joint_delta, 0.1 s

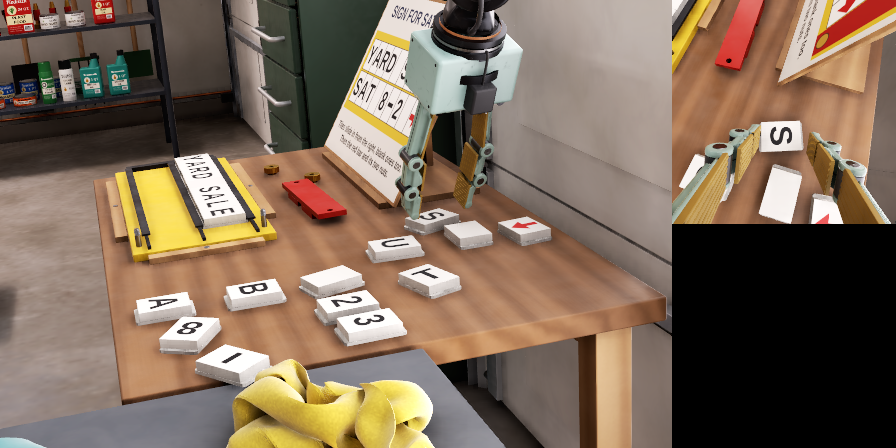R joints 10 66 55 24 69 -120, 1031 -44 51, -6 40 -92, 99 15 0, 69. Torso joints 69. Camera 587 -1341 456, 21 93 -30, 96 -25 -9

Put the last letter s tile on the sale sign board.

R486452602483370661500
